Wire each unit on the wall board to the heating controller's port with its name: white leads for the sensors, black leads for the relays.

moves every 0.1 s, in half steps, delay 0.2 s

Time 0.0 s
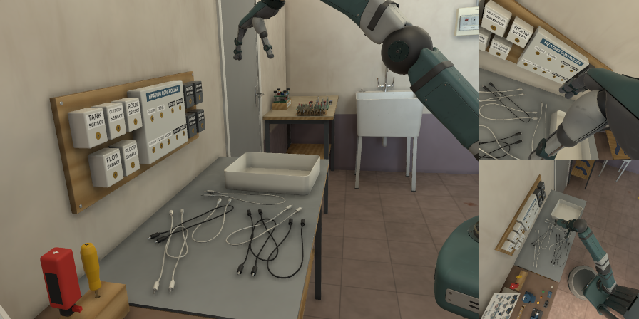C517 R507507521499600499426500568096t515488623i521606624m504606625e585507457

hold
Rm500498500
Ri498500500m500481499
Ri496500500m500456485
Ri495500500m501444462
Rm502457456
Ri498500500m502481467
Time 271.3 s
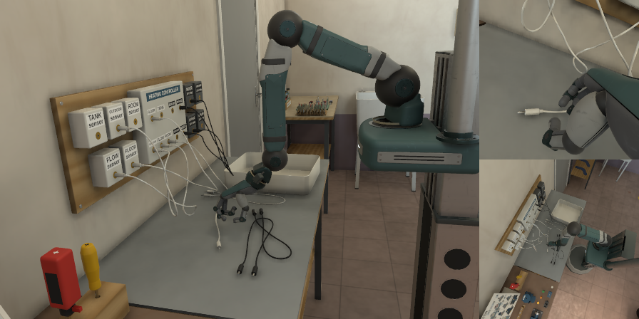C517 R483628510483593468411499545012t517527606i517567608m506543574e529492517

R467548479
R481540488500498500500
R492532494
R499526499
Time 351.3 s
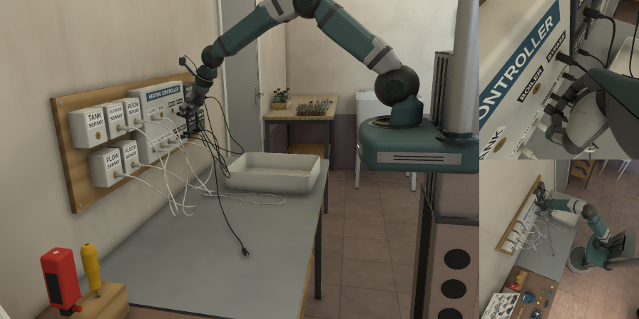C517 R445557582440571462509553584002t517534607i519556609m506545563e550472541

Rm500500501
Rt501504498
Rm500500502
hold
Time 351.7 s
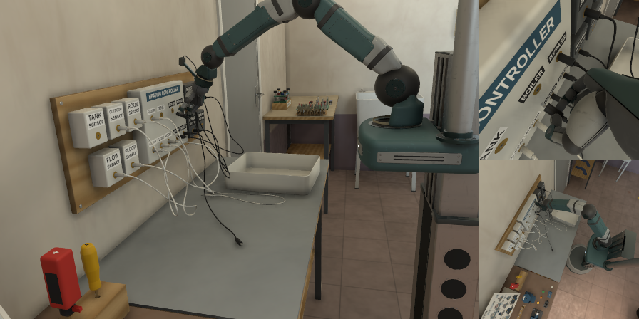C517 R444557582440570462509553584002t518533607i518556609m506545563e550472541

hold
hold
hold
hold
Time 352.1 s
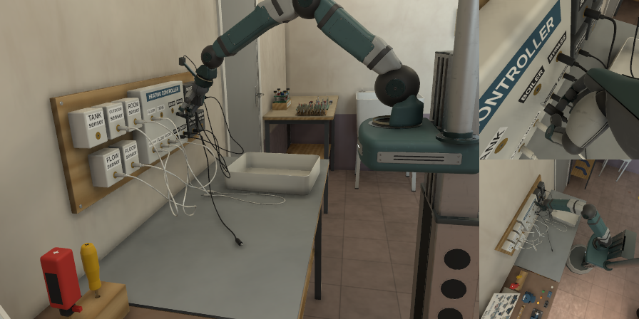C517 R444557582440570462509553584002t518533607i518556609m506545565e550472541

hold
hold
hold
hold
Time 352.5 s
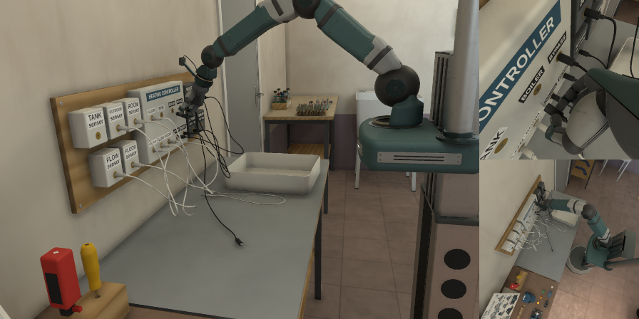C517 R444557582440570462509553584002t518533607i518556609m506545565e550472541

hold
hold
hold
hold
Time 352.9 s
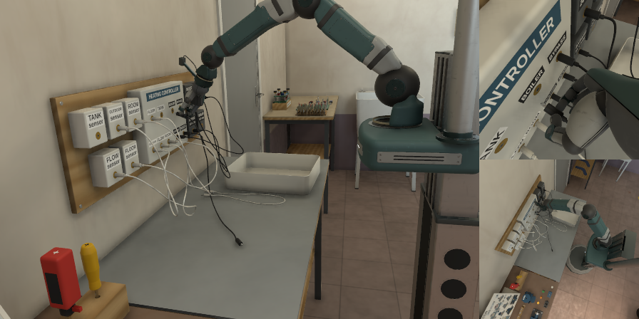C517 R444557582440570462509553584002t518533607i518556609m506545565e550472541

hold
hold
hold
R497496514499502499500
